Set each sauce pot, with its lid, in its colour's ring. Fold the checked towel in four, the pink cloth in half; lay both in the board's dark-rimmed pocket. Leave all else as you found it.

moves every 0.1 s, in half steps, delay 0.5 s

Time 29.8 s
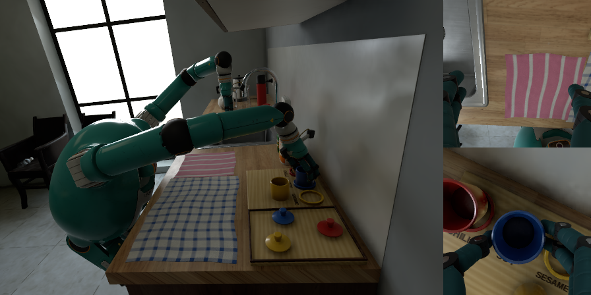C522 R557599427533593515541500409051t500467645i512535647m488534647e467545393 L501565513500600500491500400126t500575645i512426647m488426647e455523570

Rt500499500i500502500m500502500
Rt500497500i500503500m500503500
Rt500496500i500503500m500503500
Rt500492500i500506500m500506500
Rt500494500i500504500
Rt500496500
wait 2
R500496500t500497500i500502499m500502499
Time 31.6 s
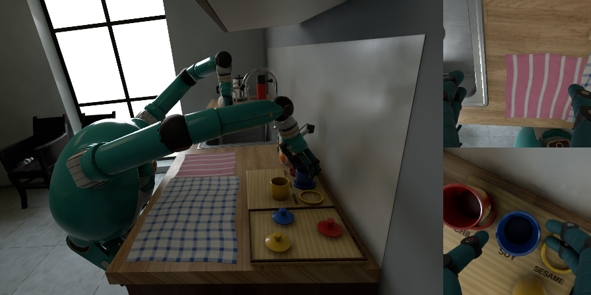C522 R557593427533593516542500409071t500455645i512543646m488544646e466542394 L501565513500600500491500400126t500575645i512426647m488426647e455523570

R447494464500462500500
R463496477500474502500
R480498487500486502500
R492500496
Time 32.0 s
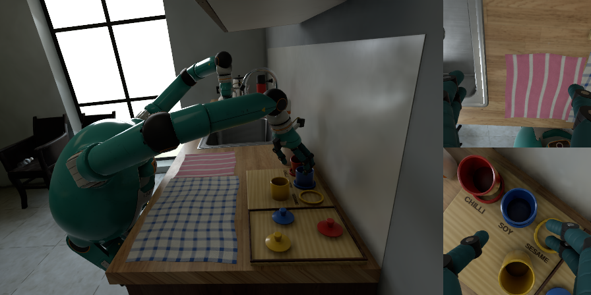C522 R546587420529593523562500422072t500455645i512544646m488544646e459537380 L501565513500600500491500400126t500575645i512426647m488426647e455523570

hold
hold
R502510500
R502524500
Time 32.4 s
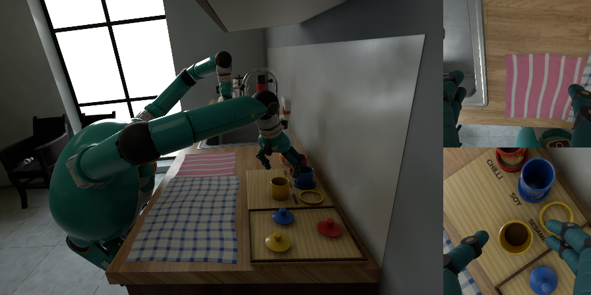C522 R535585413522592531582500442072t500455645i512544646m488544646e452538368 L501564513500600500491500400126t500575645i512426647m488426647e455523570

R502538498e502510496
R500548498e502512494
R500546500500498500500e502514494
R500538500
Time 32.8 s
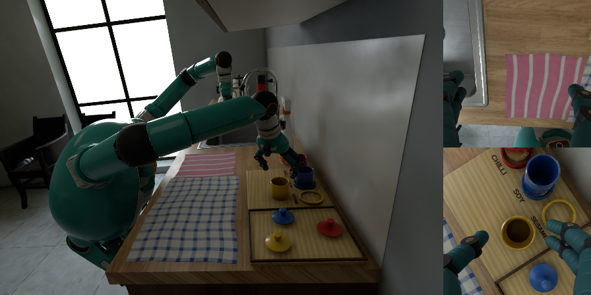C522 R534585412521593531583500444072t500455645i512544646m488544646e452538367 L501565513500600500491500400126t500575645i512426647m488426647e455523570

R500526500
R500516498
R500506500
hold
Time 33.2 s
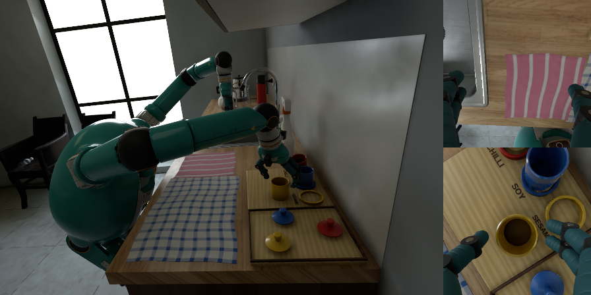C522 R534594412521593531583500444072t500455645i512544646m488544646e452541366 L501564513500600500491500400126t500575645i512426647m488426647e455523569

hold
Rt500509500i500491500m500491500
Rt500502500i500499500m500499500
Rt500507500i500495500m500495500
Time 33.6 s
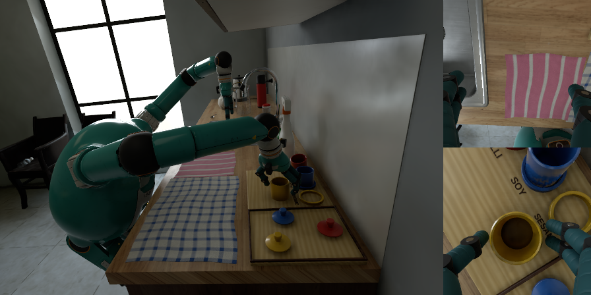C522 R534599412521593531583500445072t500455645i512544646m488544646e453543366 L501565513500600500491500400126t500575645i512426647m488426647e455523570

Rt500505500i500495500m500495500
Ri500495500m500495500
Rt500505500i500495500m500495500
Rt500502500i500499500m500499500
Rt500507498i500495499m500495499
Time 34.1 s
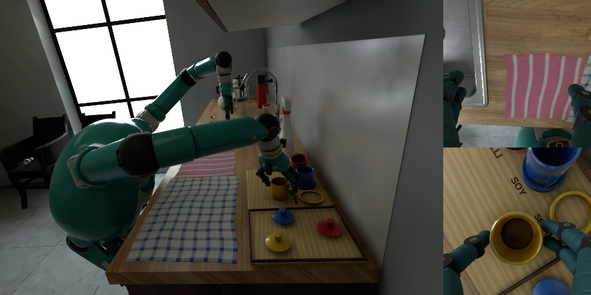C522 R534599412521593531583500445064t500459645i512540647m488540647e453543366 L501565513500600500491500400126t500575645i512426647m488426647e455523570

Rt500513497i500491498m500491498
Rt500515497i500489498m500488498
R500494500
R500482500t500515497i500488498m500487498
R502462500
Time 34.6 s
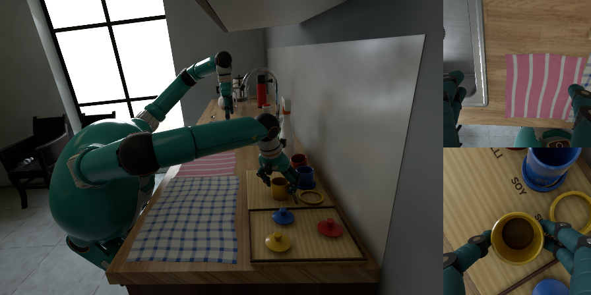C522 R534599412521593531583500445054t500464646i512535647m488536647e453543366 L501565513500600500491500400126t500575645i512426647m488426647e455523570

R502440500500502500500
R506436498500506500500
R514446497500512500500t500513497i500490498m500489498
R526464493500518500500
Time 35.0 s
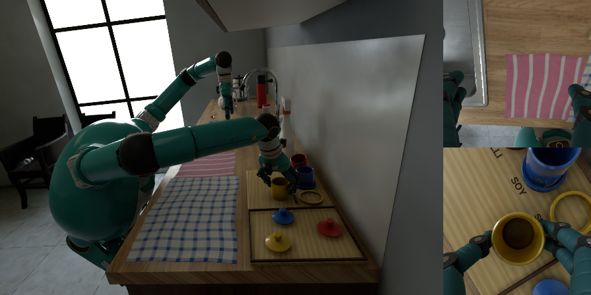C522 R534599412521593531583500445050t500467645i512533646m488535646e453543366 L501565513500600500491500400126t500575645i512426647m488426647e455523570

R536484489498526500500i500490499e515486531
R542496488498532500500
R544498490500534500500
R546498488500534500500
